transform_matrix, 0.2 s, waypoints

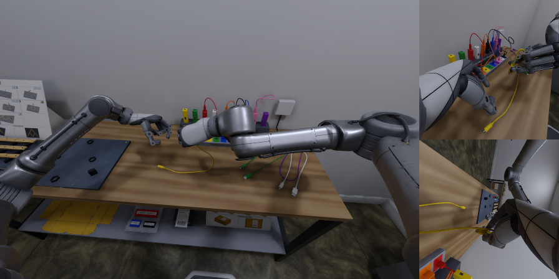R 559 127 181, 70 44 -56, -56 83 -4, 3, tips 16 37 134, 17 64 135, 7 49 68, -12 47 60. L 572 223 140, -36 -51 -79, -82 58 0, 14, tips 16 -29 122, 18 -72 124, 7 -47 80, -11 -43 71. Base. Head 4 42. Camera 139 8 555, 74 5 -68, 7 -100 0
right matrix: -0.443 -0.558 0.702 0.559 -0.343 0.829 0.443 0.127 -0.829 -0.045 -0.558 0.181; gripper: 0.003; thumb: 0.016 0.037 0.134; index: 0.017 0.064 0.135; middle: 0.007 0.049 0.068; ring: -0.012 0.047 0.060
left matrix: -0.455 -0.815 -0.358 0.572 -0.640 0.579 -0.505 0.223 0.619 -0.001 -0.785 0.140; gripper: 0.014; thumb: 0.016 -0.029 0.122; index: 0.018 -0.072 0.124; middle: 0.007 -0.047 0.080; ring: -0.011 -0.043 0.071
base: 0.000 0.000 0.000
head: 0.074 0.737

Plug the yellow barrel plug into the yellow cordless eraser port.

right matrix: -0.438 -0.557 0.706 0.559 -0.335 0.830 0.447 0.126 -0.834 -0.041 -0.550 0.181; gripper: 0.000; thumb: 0.020 0.071 0.118; index: 0.024 0.028 0.117; ring: -0.011 0.046 0.060
left matrix: -0.441 -0.861 -0.253 0.566 -0.748 0.508 -0.427 0.238 0.496 0.001 -0.868 0.129; gripper: 0.015; middle: 0.007 -0.047 0.079; ring: -0.011 -0.045 0.070
base: 0.000 0.001 0.000
head: 0.061 0.737
